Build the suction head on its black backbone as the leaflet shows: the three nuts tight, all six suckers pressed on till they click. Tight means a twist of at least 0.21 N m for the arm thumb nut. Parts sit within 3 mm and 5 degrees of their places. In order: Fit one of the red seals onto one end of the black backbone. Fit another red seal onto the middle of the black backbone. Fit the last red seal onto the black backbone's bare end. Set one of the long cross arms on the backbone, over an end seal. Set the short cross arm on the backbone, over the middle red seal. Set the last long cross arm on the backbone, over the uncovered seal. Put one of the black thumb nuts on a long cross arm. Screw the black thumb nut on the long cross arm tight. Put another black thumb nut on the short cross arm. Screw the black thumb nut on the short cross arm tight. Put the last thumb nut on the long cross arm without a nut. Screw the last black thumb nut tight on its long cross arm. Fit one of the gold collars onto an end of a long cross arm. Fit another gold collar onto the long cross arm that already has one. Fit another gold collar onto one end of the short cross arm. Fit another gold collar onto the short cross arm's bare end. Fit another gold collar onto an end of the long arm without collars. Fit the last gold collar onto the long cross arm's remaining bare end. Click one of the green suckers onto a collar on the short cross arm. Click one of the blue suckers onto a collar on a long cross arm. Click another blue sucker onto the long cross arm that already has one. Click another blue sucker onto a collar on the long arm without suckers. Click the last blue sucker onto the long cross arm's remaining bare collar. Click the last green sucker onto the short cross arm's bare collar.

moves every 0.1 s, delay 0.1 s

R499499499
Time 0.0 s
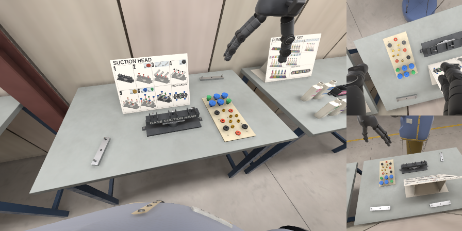C548 R572547365499600500401499515152t500408677i515590678m485590678e641447278

hold
hold
R498498499
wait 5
R499501498500499500500t500501500i500499500m500499500
R503509492500496500500t500509500i500491500m500491500
R508519486500492500500t500512500i500488500m500488500
R511527482500488500500t500511500i500489500m500489500
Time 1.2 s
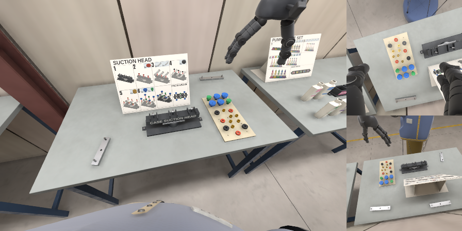C548 R574551362499600500400499509143t500416677i515582679m485582679e645449277

R512529481500486500500t500509499i500490499m500490499e520514493
R511530482500484499500t500507500i500489500m500489500
R509531483500483499500t500506500i500489500m500489500e523522500
R508532485500482500500t500506500i500489500m500489500e529532505
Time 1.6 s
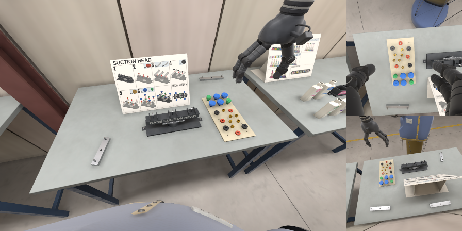C548 R579564355500600500401500486120t500426677i515569678m485569678e652456276

R509533486500481500500t500507500i500489500m500489500
R508533487500480500500t500507500i500489500m500489500
R505533488500480500500t500508500i500489500m500489500
R504534489500480500500t500508500i500488500m500488500
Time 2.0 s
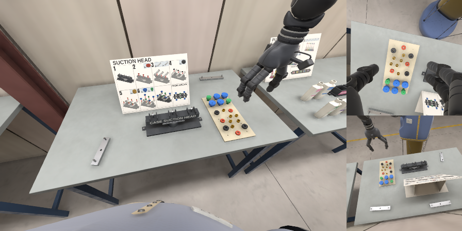C548 R582579350499600500409499459099t500434677i515556678m485556678e660465278

R505535490500479500500t500509499i500488496m500488496
R504535492501479500500t500509499i500488491m500488491e517529510
R503535493501480500500t500509500i500488485m500488485e517532512
R502535494500481500500t500509500i500488485m500488485
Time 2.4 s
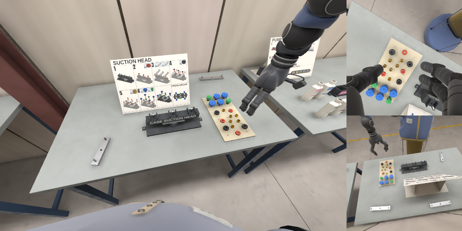C548 R585595347499600500426500433072t500445676i515540670m485540670e666476282

R501535495500481499500t500512493i500489490m500489490
R500536497500482499500t500512489i500490496m500490496
R499536498501483500500t500512485i500494499m500494499e513535515
R499536498501484500500t500512488i500495500m500495500e514537514
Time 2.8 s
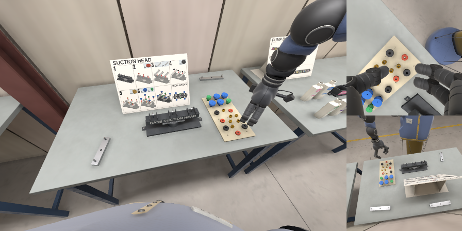C548 R585610346500600500446500416045t500460666i515528660m485528660e669486290

R500535498500486500500t500509492i500495500m500495500e509530514
R499531498500488500500t500507497e504520512
R498525499501491500500t500505499
R498516499501495500500t500505500
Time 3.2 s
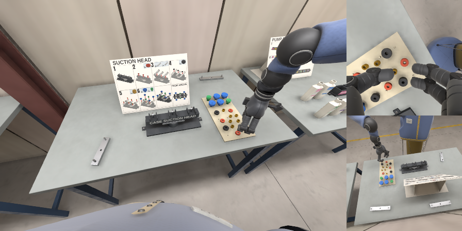C548 R585624346500600500462500408030t500470658i515523660m485523660e670495296

R499508499t500503500e507517501
R499503499t500504499i500498499m500498499e509518499
R499503499t500503500i500499500m500499500e508517500
R498503499t500502499i500498499m500498499e506512500
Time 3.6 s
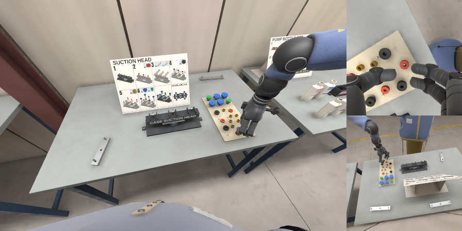C548 R585627346500600500463500407025t500475658i515522660m485522660e672500297

R499503499t500505498i500496498m500496498
R499503499t500501500i500501500m500501500
R499503500t500500501i500502501m500502501
R499503499
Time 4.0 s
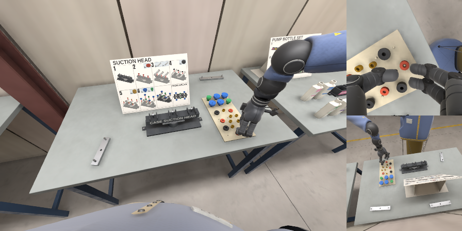C548 R585629346500600500463500407022t500477658i515521659m485521659e672502298

R499503499
R499503499
R499503499
R499503499
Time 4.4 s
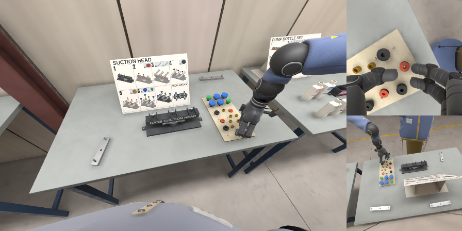C548 R585631346500600500463500407024t500476658i515522660m485522660e672503298

R499503499
R498503499
R498503500
hold
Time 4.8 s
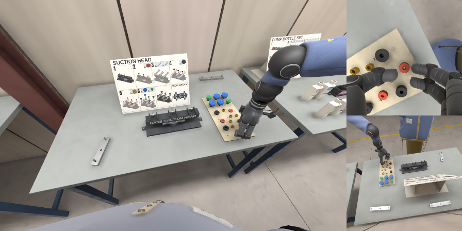C548 R585633346500600500463500407024t500476658i515522660m485522660e672504299

hold
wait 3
R498498498
hold
hold
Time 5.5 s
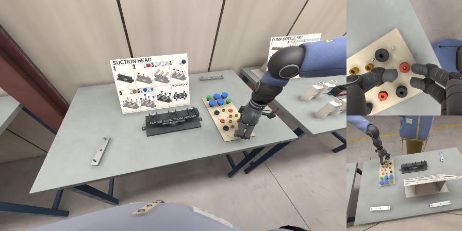C548 R585633345500600500463500407024t500476658i515522660m485522660e672504299

R499498499
hold
R499499499
R499503500
R500508501
R500510501
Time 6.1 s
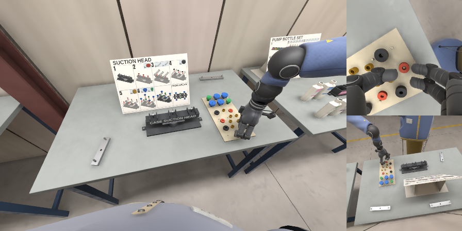C548 R585634346500600500463500407024t500476658i515522660m485522660e672506300

R500510500
R499508499e501505501
R499507499e501504501
R499505499
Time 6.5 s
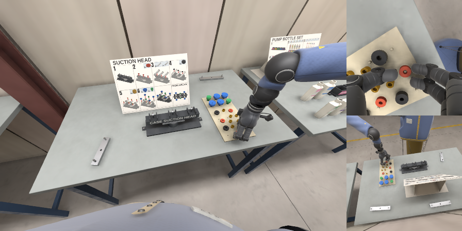C548 R585638346500600500463500407024t500476658i515522660m485522660e672507301

R499503499
R499502499
hold
hold
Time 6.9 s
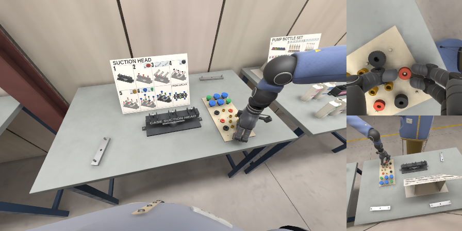C548 R586640346500600500463500407023t500476658i515522660m485522659e672508302

Rt500505501i500496501m500496501
hold
Rt500505500i500496500
Rt500499500i500495500m500495500
Ri500499500m500495500
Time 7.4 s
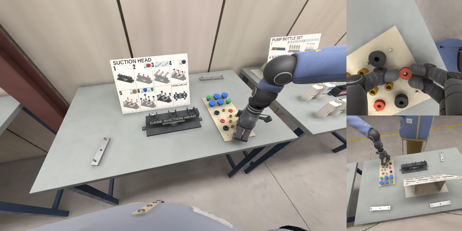C548 R586640346500600500463500407016t500480659i515519660m485519660e672508302

Rm500500501
R499500500t500502499m500501500
Rt500504498i500499499m500500499
hold
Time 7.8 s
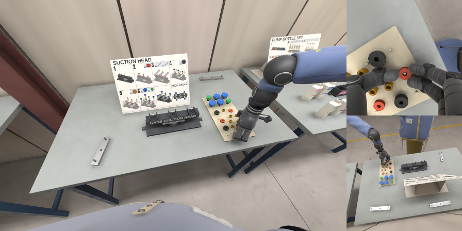C548 R586640346500600500463500407016t500479658i515518660m485517660e672508302

Ri500497499m500498499
hold
hold
R499496499
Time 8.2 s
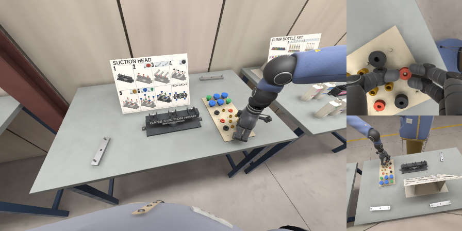C548 R586640346500600500463500407015t500480657i515517659m485517659e672508302

R499491499
R498483499
R497476500
R492465501e497481492
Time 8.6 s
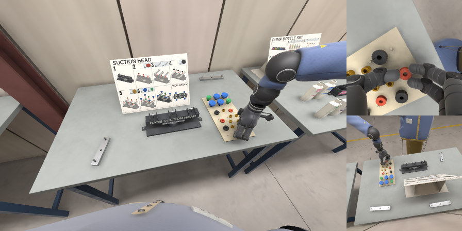C548 R585634346500600500463500407014t500480657i515517660m485517659e672505299

R484457501e491473496
R469455503e481470508
R456460505e472470520
R446470506e463474530
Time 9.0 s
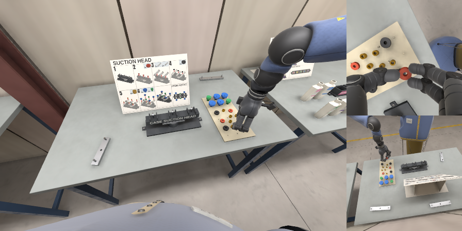C548 R574617347500600501463501407014t500480657i515517660m485517659e664492303

R440479507e458478536
R438488506e455484540
R437492506e453488540
R437494506e452492538
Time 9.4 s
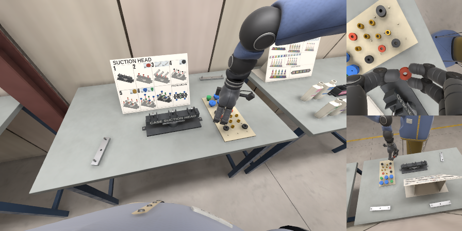C548 R549611350501600500463500407014t500480657i515517660m485517659e643483319

R436495507e452494536
R436495507e450496534
R437496507e449497531
R436496506e448498529
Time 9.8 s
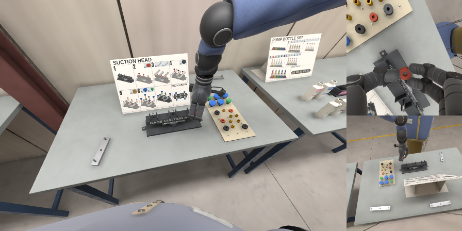C548 R523609352501600500463500407014t500480657i515517660m485517659e619479334

R436496506e447499526
R436496506e447501524
R437497507e448502521
R439497507e449502517
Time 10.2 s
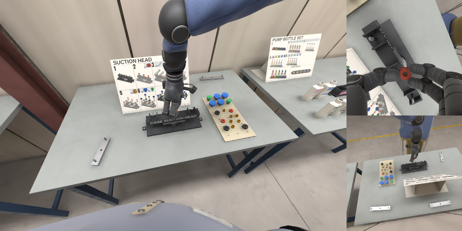C548 R497608355501600500463500407014t500480657i515517660m485517659e595478344

R443498506e452503514
R456501504e463505511
R470504502
R485504501
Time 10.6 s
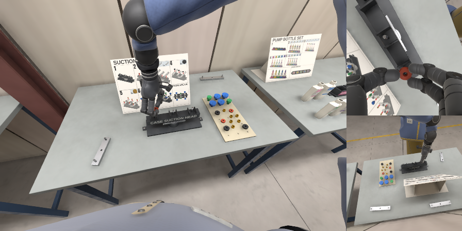C548 R478608357501600500463500407014t500480657i515517660m485517659e577480348

R495501500
hold
hold
hold
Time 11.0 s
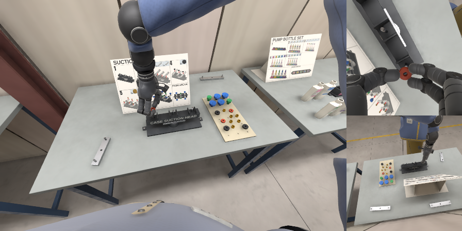C548 R477609357500600500463500407014t500480657i515517660m485517659e576480349

R498501499
R498502498
R499503498t500502500m500497499
R500503498
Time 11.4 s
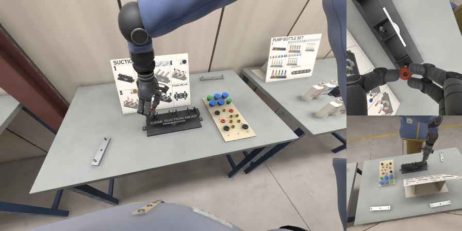C548 R477610357500600500463500407014t500480658i515517660m485517659e576481349

R499504498
R499504498
R499504498
R499504499
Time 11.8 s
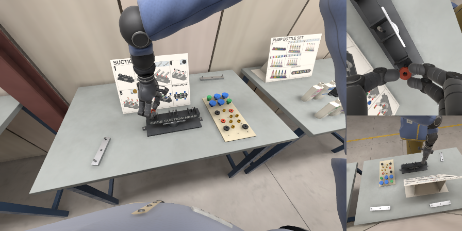C548 R477612357500600500463500407015t500480658i515517660m485517659e576482350

R499505499
R499505499
R499505499
R499505499
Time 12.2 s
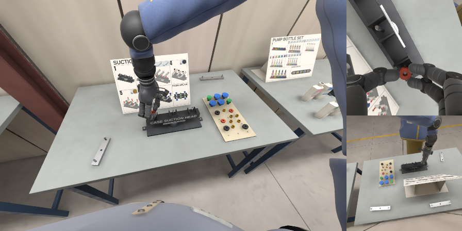C548 R477614357500600500463500407015t500480658i515517660m485517659e576484351

R499505499
R499505499
R499505499
R499505499
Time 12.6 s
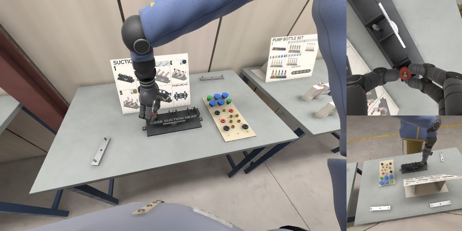C548 R477617357500600500463500407015t500480658i515517660m485517659e575485352

hold
hold
R498499499
hold
hold
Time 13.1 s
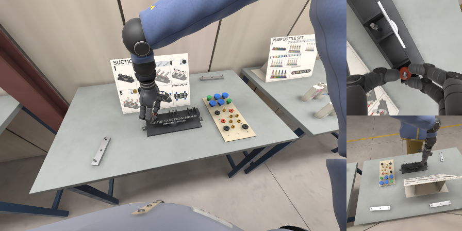C548 R477618356500600500463500407015t500480658i515517660m485517659e575486352

hold
Rt500501500i500498500m500499500
Rt500499500i500499500m500499500
Rt500498500i500502500m500502500
Rt500497500i500503500m500503500
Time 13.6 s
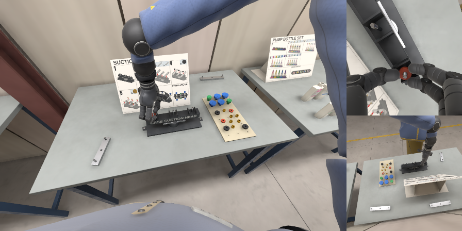C548 R477617357500600500463500407016t500479659i515517660m485517660e575486352

Rt500497500i500504500m500504500
Ri500504500m500504500
hold
hold
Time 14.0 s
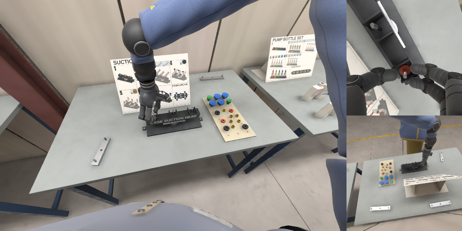C548 R477618356500600500463500407023t500476658i515522660m485522660e575486352

R499495499
R499488499
R506480500500501500500e511487492
R518475501500502500500e523484488
R534477503500503500500e538486485
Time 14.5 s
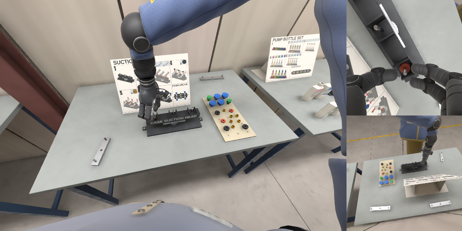C548 R479612357500600500462500407024t500476658i515522660m485522660e580481349

R550484504500505500500e552493484
R561492505500506500500e559499483
R565497505500507500500e561502481
R563500505500507499500e558504479
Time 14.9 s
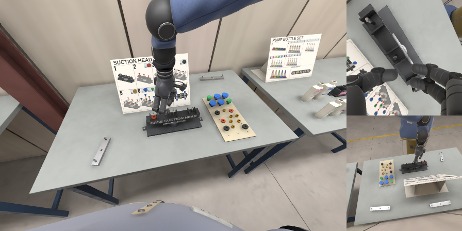C548 R500607359499600500456500410024t500476658i515522660m485522660e603479341

R562501505500508499500e556506477
R561501504499508499500e555507475
R563501504499508499500e554508473
R564503505500508499500e552510471
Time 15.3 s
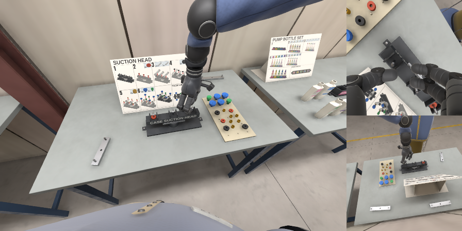C548 R527607362499600500446499416024t500476658i515522660m485522660e627482331

R563505505500508499500e551512470
R561511504500508499500e546516472
R559518505500508499500e543520475
R552528504500507498500e536525482
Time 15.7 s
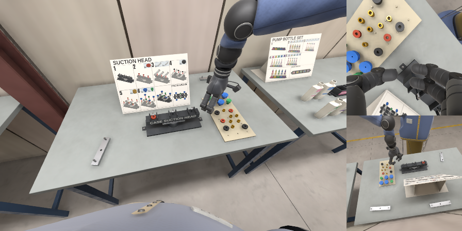C548 R554611364499600500437499423024t500476658i515522660m485522660e648488319

R543539503501506498500e528530491
R528544502501505499500e519531499
R515540501500504499500e511527505
R505528500e504519507
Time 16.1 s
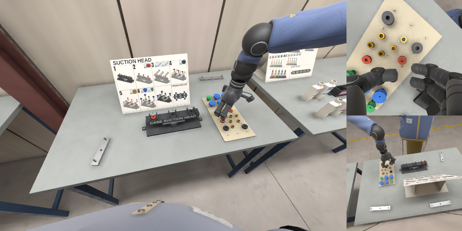C548 R570628366499600500430499428024t500476659i515522660m485522660e656500317

R500512499501501499500
hold
hold
hold
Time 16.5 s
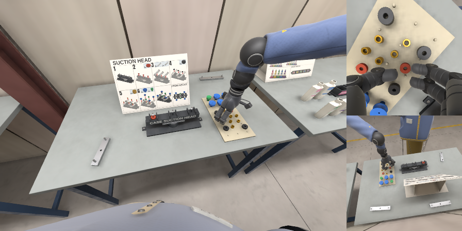C548 R571633366500600500429500430024t500476658i515522660m485522660e656502318

R498506499
R498513499
R499513499
R499508499t500505500i500496500m500496500
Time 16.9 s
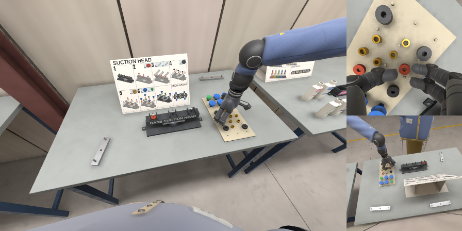C548 R571637366500600500429500430024t500476658i515522660m485522660e656504320

R499503499t500503500i500499500m500499500
R499501499t500503499i500499500
Rt500499500m500500501
R498499499t500501500i500499500m500499500
